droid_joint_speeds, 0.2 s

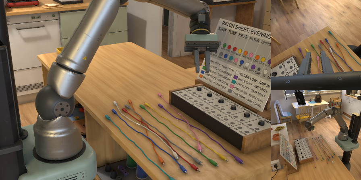R joints -3 28 2 84 -36 96 -49, 518 -91 273, -36 -61 -71, -86 51 0, 21. Torso joints 489. Base. Camera -234 -982 677, 45 80 -39, 87 -49 0

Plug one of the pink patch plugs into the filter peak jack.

[0.00, -0.03, 0.00, -0.04, 0.00, 0.05, -0.04, 0.81, -0.087, 0.000, 0.000, 0.00]
